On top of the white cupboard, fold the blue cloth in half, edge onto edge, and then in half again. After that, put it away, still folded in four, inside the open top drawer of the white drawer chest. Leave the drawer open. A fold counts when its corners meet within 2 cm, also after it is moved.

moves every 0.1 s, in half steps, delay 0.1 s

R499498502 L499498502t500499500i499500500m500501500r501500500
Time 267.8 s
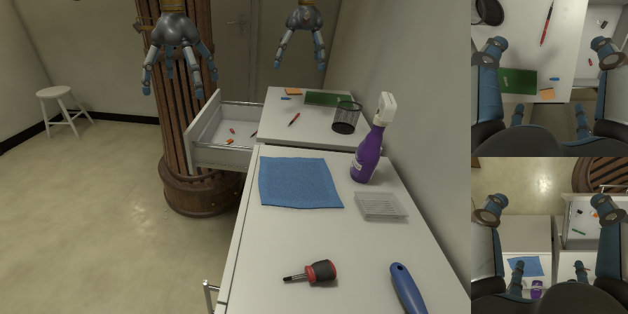C536 R461555421500600500583500555196t500390679i609500679m500609679r391500679e362489453 L562555483500600500417500445195t500610679i610500679m500390679r390500679e575491587

R504496498498498499500t500506500i494500500m500494500r506500500 L496496499501504498500t500494500i494500500m500506500r506500500
R512492494497494498500t500512500i489500500m500489500r511500500 L489490491502510494500t500489500i488500500m500512500r512500500
R521486486492488497500t500511500i489500500m500489500r511500500 L481484485503518490500t500489500i489500500m500511500r512500500
R527482478489482494500t500508500i489500500m500489500r511500500 L475480477504524488500t500492500i489500500m500511500r511500500
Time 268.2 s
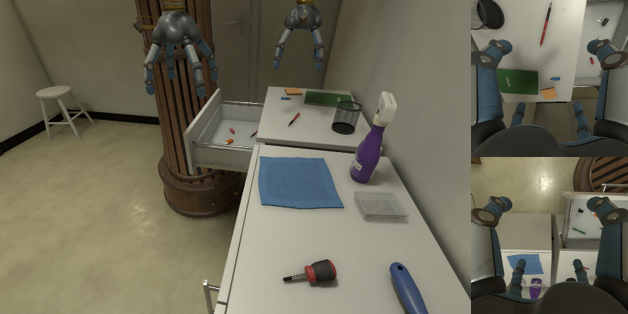C536 R463554420501600498581500558181t500400679i600500679m500600679r400500679e362489452 L560553482503600501414503449181t500601679i600500679m500400679r400500679e576490585

R533478475489480491500t500505500i489500500m500489500r511500500 L471478475504530485500t500494500i489500500m500511500r511500500
R538474471489478491500t500505500i489500500m500489500r511500500 L470476474505532484500t500495500i489500500m500511500r511500500e524472437
R542472472486478492500t500506500i489500500m500489500r511500500 L467474474505532484500t500494500i489500500m500511500r511500500e523470432
R541472471485478490500t500507500i489500500m500489500r511500500 L468474472505530484500t500493500i489500500m500511500r511500500e516472431
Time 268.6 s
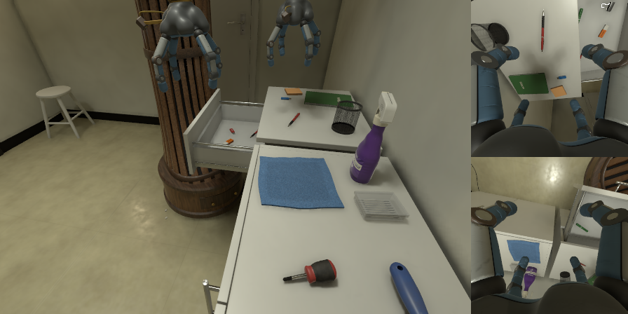C536 R471549413507599491571502571160t500408679i587500679m500587679r413500679e365485447 L555548476515599503406515471159t500592679i587500679m500413679r414500679e580486573

R541472471485476490500t500508500i489500500m500489500r511500500 L470474474505530484500t500492500i489500500m500511500r511500500e510472432
R542472469486476492500t500508500i489500500m500489500r511500500 L470474474505532484500t500491500i489500500m500511500r512500500e517460427
R542474469487476490500t500509500i489500500m500489500r511500500 L470476474507532485500t500491500i488500500m500512500r512500500e526442419
R541474471487476490500t500509500i488500500m500488500r512500500 L470476474507532485500t500491500i488500500m500512500r512500500e524434415
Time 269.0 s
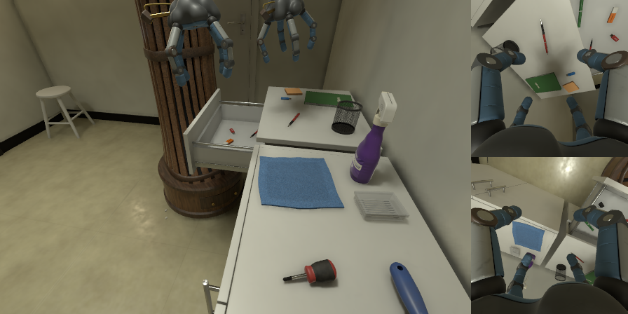C536 R481543406516597482557506582136t500418679i573500679m500573679r427500679e367480440 L548543469528596502404528495134t500581679i573500679m500427679r428500679e584478558

R539472470485478490500t500509500i488500500m500488500r512500500 L470474474505530484500t500491500i488500500m500512500r512500500e520430414
R541472471486478489500t500509500i488500500m500488500r512500500 L469474475504530485500t500491500i488500500m500512500r512500500e512428413
R541472471487476490500t500511500i487500500m500487500r513500500 L469474475506532487500t500489500i488500500m500512500r512500500e505422413
R541472471486476492500t500512500i487500500m500487500r513500500 L469474475507532485500t500488500i487500500m500513500r513500500e493436418
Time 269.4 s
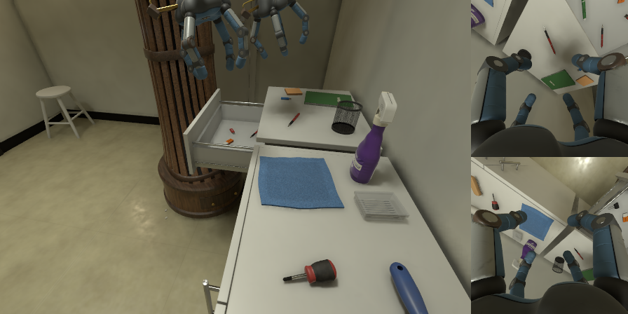C536 R491538398526594476542511590109t500430679i559500679m500559679r441500679e370476435 L542538463540592498410540519108t500569679i558500679m500442679r442500679e588463539

R541474471485478490500t500512500i487500500m500487500r513500500 L470474476507530485500t500488500i487500500m500513500r513500500e485444425
R539474470486478489500t500513500i487500500m500487500r513500500 L471476475507530485500t500487500i488500500m500512500r512500500e482436422
R541472471487476490500t500513499i494500499m500494499r506500499 L471476475505532484500t500487500i494500500m500506500r506500500e479438427
R541472471486476492500t500513499i495500499m500495499r505500499 L469476475504532485500t500487500i495500500m500505500r504500500e474456439
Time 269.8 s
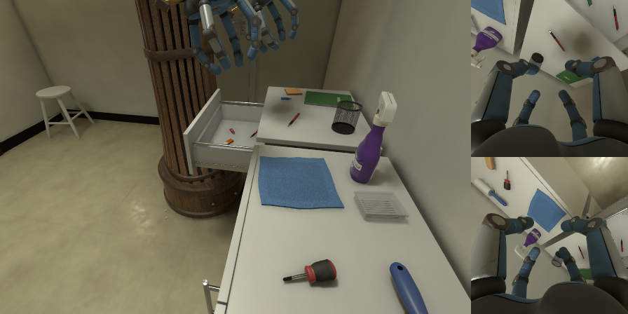C536 R500532390536589473526518595077t500447679i543500679m500543679r457500679e372471431 L535532456550586491424549542076t500553679i543500679m500457679r457500679e585448521

R542472469485476490500t500501499i497500499m500497499r503500499 L470474476506530487500t500496499i493500498m500507498r507500498e472464448
R542472469486478489500t500507497i485500495m500485495r515500495 L473474476507530485500t500488495i479500492m500521492r521500492
R541472471487478490500t500502500i499500500m500499500r501500500 L473474476505532484500t500496500i501500500m500499500r499500500
R541474471486476492500t500502501 L470476476505532484500t500493499i494500498m500506498r506500498
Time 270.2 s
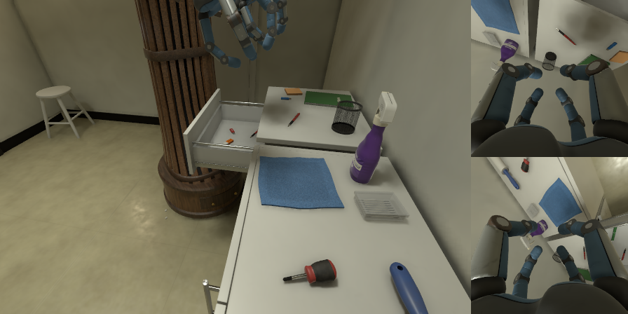C536 R510526383547584471510527596058t500456677i534500676m500534676r466500676e374466426 L529527450557580481442555561049t500539676i530500675m500470675r471500675e579439508

R542472469485476490500t500501502 L470476476505532484500t500502503i510500504m500490504r489500504
R542472469486478489500t500503501i503500501m500503501r497500501 L473476476505532484500t500502501r493500502e468464460
R541474471487478490500t500505498i492500497m500492497r508500497 L473474476507530485500t500502501e470458461
R541474471486476492500t500514494i479500491m500479491r521500491 L470474476507530485500
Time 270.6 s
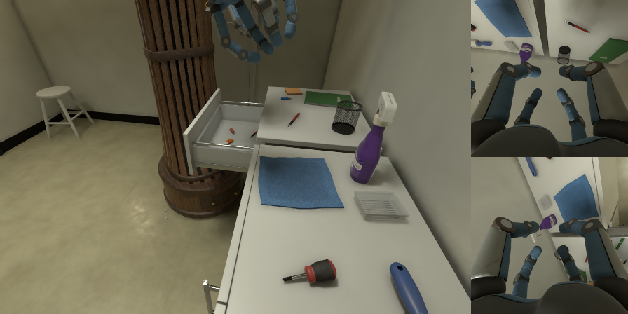C536 R519520375557577472495537593061t500459679i539500678m500539678r461500678e378461422 L522521444561574470467558575058t500540679i538500679m500462679r462500678e571432499

R541474471486476492500t500501500i502500501m500502501r498500501 L472476478505532484500
R539474473487478490500i510500504m500510504r490500504 L475476477504532485500m500499500
R534476476489482491500 L476476479506528487500
R529478479491484493500 L476480481506524487500e473468476
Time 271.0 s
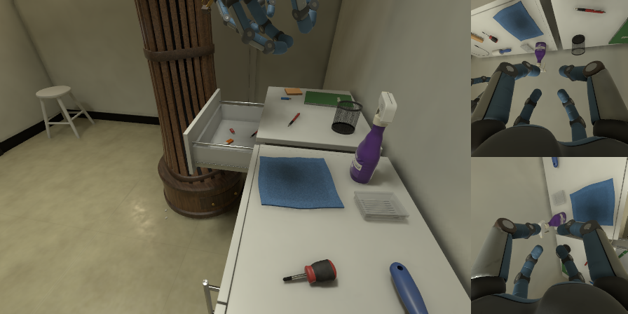C536 R529515368566571476481546587056t500462678i537500678m500537678r463500678e382455418 L516516437561568458493557582060t500540679i539500679m500460679r460500679e565424492

R524482483492486494500 L481482485503522490500e479466481
R520486485494488495500 L484484488502518491500
R515490494495492496500 L492490494501510496500
R507494501 L497496500501504498500
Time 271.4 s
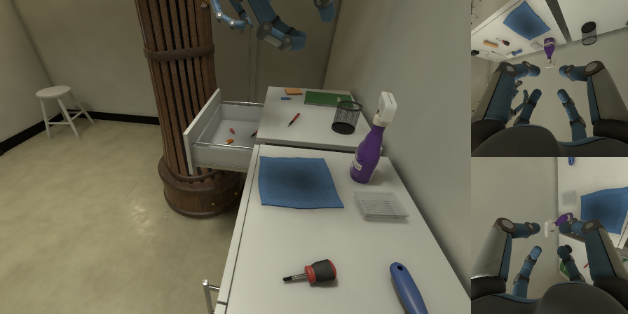C536 R534512364571567480474552582060t500461678i540500679m500540679r460500679e386450415 L512512433559564451510554583060t500540679i539500679m500460679r460500679e560418488

hold
hold
hold
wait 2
R499496507 L501496506
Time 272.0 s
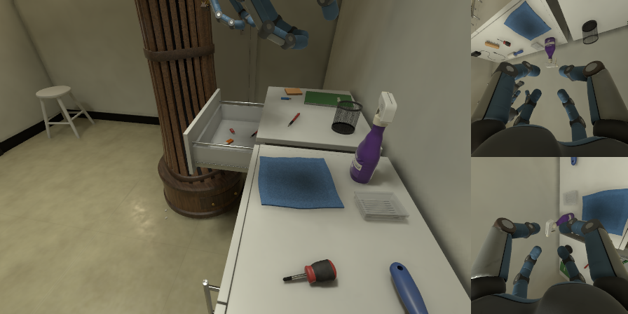C536 R534512364572567480474552581060t500461678i540500679m500540679r460500679e387450415 L512512433559564451511554584060t500540679i539500679m500460679r460500679e559417487

hold
hold
hold
R502500504 L500502503
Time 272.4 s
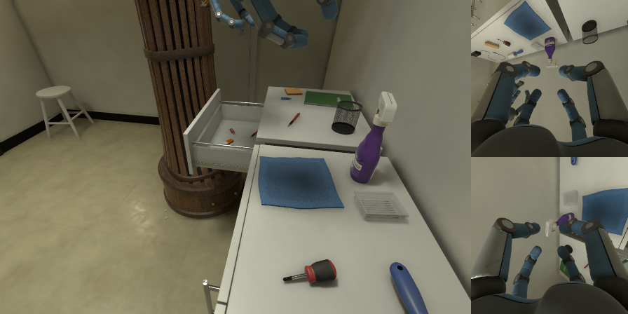C536 R534511364572567480474552581060t500461678i540500679m500540679r460500679e386450415 L512512433559564451511554584060t500540679i539500679m500460679r460500679e559417487

R502508504e510508497 L500508503e502510501
R499516504e507516498 L502516504e502520501
R499524504e507526498 L502524504e502528501
R500530503e508534499 L500532503e502534501
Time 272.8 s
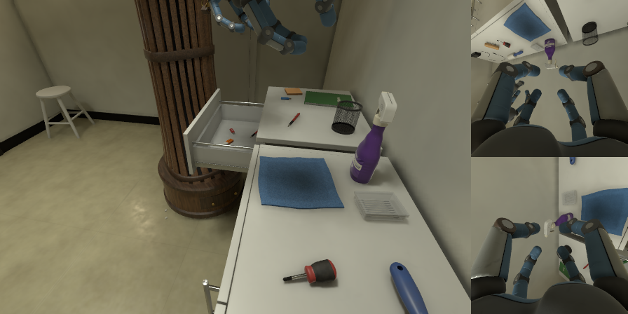C536 R534514364572567480474552581060t500461678i540500679m500540679r460500679e386452415 L512515433559564451511554584060t500540679i539500679m500460679r460500679e560419488

R502540504e510542500 L499540504e500542500
R500546503e510544500 L499548504e500546500
R499546504e509544502 L500548503e500548500
R499536504e507540501 L500538503e502540501
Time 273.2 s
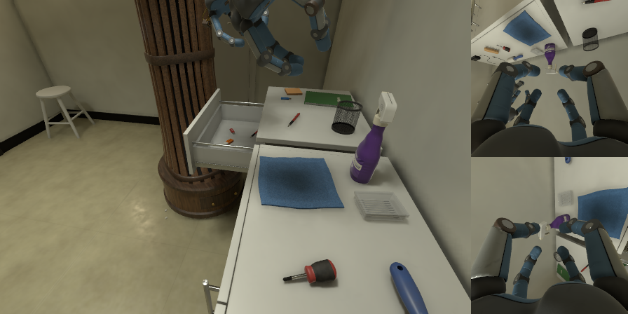C536 R534524364572567480474552581060t500461678i540500679m500540679r460500679e387461415 L512525433559564451511554584060t500540679i539500679m500460679r460500679e559428487

R502532504e508536499 L502534504e502536501
R502532504e510536497 L502532504e502534501
R500536503e508538499 L500536503e502538501
R500536503e507538498 L500536503e502538501
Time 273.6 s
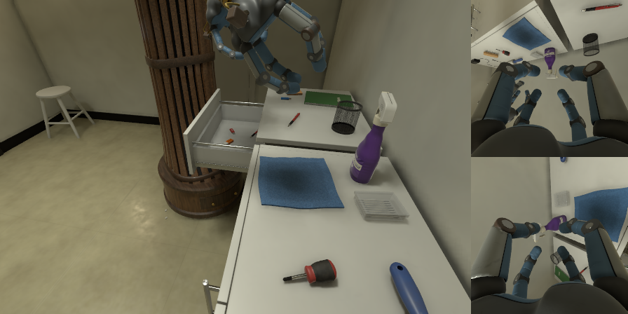C536 R534533364572567480474552581060t500461678i540500679m500540679r460500679e387470415 L512533433559564451511554584060t500540679i539500679m500460679r460500679e559437488

R499536504e507540498 L500538503e502540501
R501538506e508542499 L499540504e502542501
R502538504e508540499 L499538504e502542501
R500540503e508540499 L500540503e502542501
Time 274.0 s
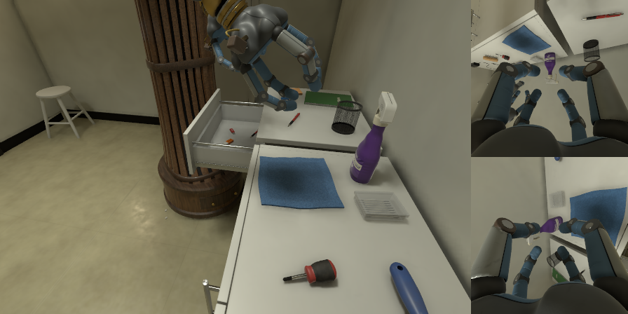C536 R534542364572567480474552581060t500461678i540500679m500540679r460500679e387479415 L512542434559564451511554584060t500540679i539500679m500460679r460500679e559446488

R500538503e508540499 L500538503e502540501
R499534504e507540498 L500536503e502538501
R501536506e507540498 L500538503e502540501
R500540503e508542499 L500540503e502542501
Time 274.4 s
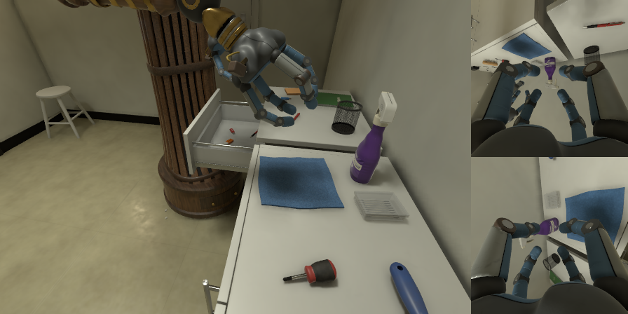C536 R534551364572567480474552581060t500461678i540500679m500540679r460500679e387487415 L512551433559564451511554584060t500540679i539500679m500460679r460500679e559455488

R500540503e508542499 L500540503e502542501
R500540503e507542501 L500540503e502542501
R500536503e507540501 L500536503e502538501
R502534504e507538498 L502536504e502536501
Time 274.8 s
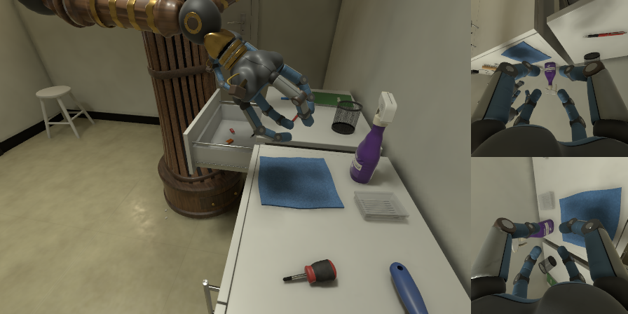C536 R534560364572567480474552581060t500461678i540500679m500540679r460500679e387497415 L512560433559564451511554584060t500540679i539500679m500460679r460500679e559464488

R501536506e507540498 L502538504e502540501
R499538504e506542499 L500540503e502542501
R500538503e507540501 L500540503e500542500
R500536503e508538499 L500536503e500538500
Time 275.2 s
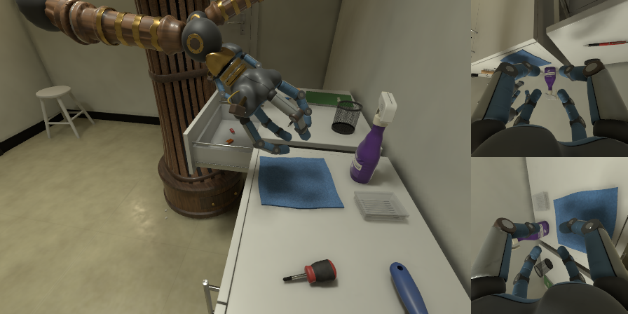C536 R534569364572567480474552581060t500461678i540500679m500540679r460500679e387506415 L512569433559564451511554584060t500540679i539500679m500460679r460500679e559473488

R500534503e507538498 L500534503e502538501
R500532503e507538498 L500534503e502538501
R500528503e505536497 L500528503e502534501
R500520503e505528497 L500520503e502526501
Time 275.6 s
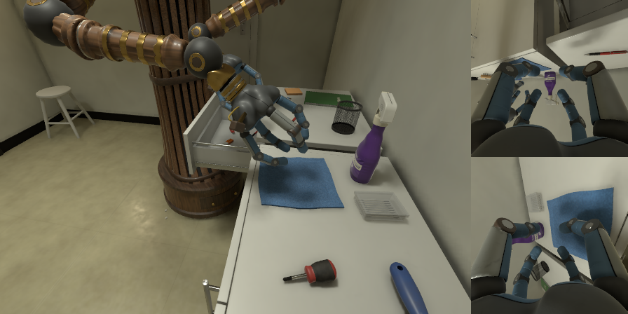C536 R534577364572567480474552581060t500461678i540500679m500540679r460500679e387514415 L512577433559564451511554584060t500540679i539500679m500460679r460500679e559481488

R499512504 L500512503
hold
hold
hold
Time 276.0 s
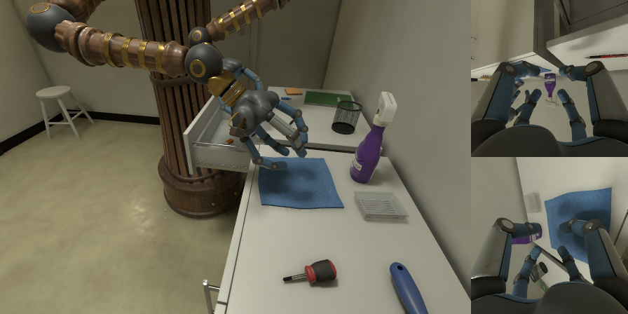C536 R534579364572567480474552581060t500461678i540500679m500540679r460500679e386518415 L512579433559564451511554584060t500540679i539500679m500460679r460500679e560485488

hold
R501516506
R498532509499498502500
R497546513497496500500
R496552515
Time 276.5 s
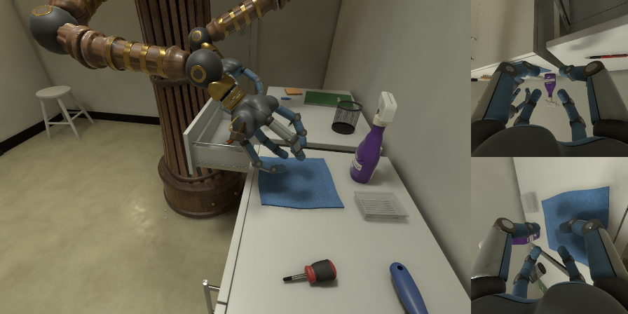C536 R534583365571567480473552581060t500461678i540500679m500540679r460500679e387520416 L512580433559564451511554584060t500540679i539500679m500460679r460500679e560485488

R496550512500498500500
R497542508
R499532504
R502522504
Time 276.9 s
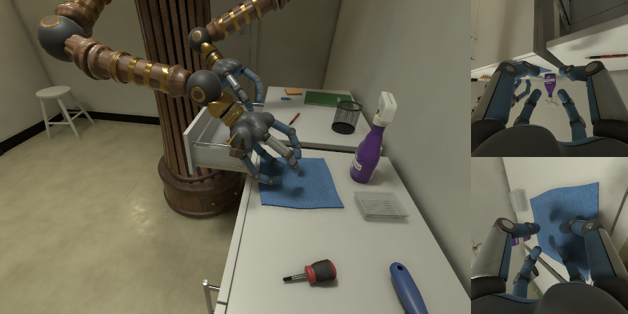C536 R533594367572567481472553580060t500461678i540500679m500540679r460500679e387525418 L512580433559564451511554584060t500540679i539500679m500460679r460500679e560485488

R500510503
hold
hold
Ri503502501 L500500503
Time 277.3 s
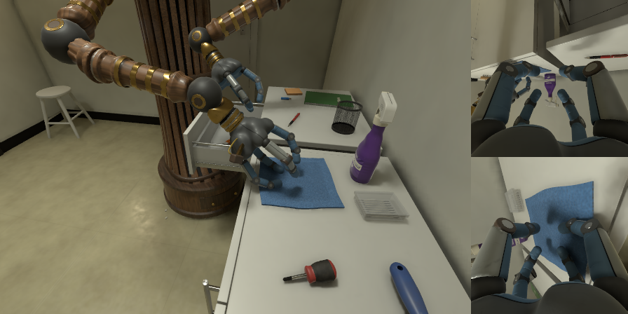C536 R533597367572567481472553580058t500461678i538499678m499538678r460500679e388526419 L512580434559564451511554584060t500540679i539500679m500460679r460500679e560485488

Rm502502501
R502504504m503503501
Ri504503501
hold
R500506503i505503501m503504501
hold
R499506504i506504502m504504501
R490506513499502502500
R480506520499504502500m504505501
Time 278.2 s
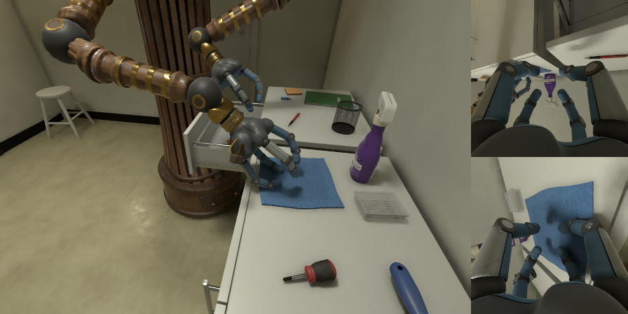C536 R533597367572567481472553580058t500461678i538499678m499538678r460500679e388526419 L512580434559564451511554584060t500540679i539500679m500460679r460500679e560485488

R471506523500506500500i506505502m504506502
R470506525501508498500i507505502
R469506526500508500500m504507502
R469506526500508500500
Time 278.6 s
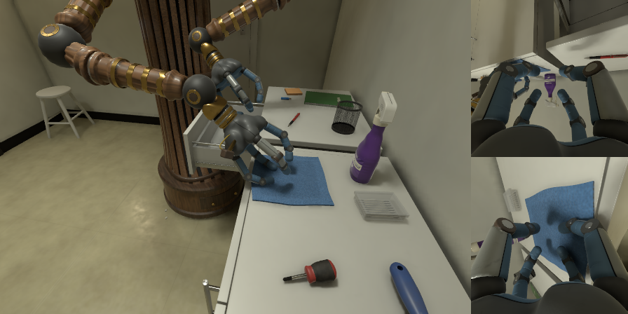C536 R528597370571567478476553581058t500461678i538499678m499538678r460500679e382530422 L512580434559564451511554584060t500540679i539500679m500460679r460500679e560485488

R470508525502508501500i507505503m504508503
R470508525502506501500i507506503
R474508523500506500500i508506503
R477508520500506500500i508506502m505509502
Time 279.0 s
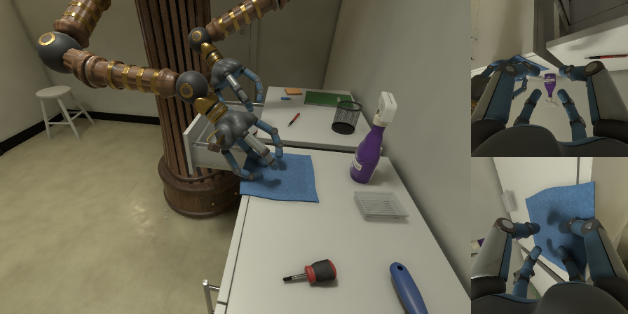C536 R521597375570567474480553582058t500461678i539499679m500538679r460500679e375535427 L512580434559564451511554584060t500540679i539500679m500460679r460500679e560485488

R486508514
Ri509506502
Ri508506502
R500508503m504510502
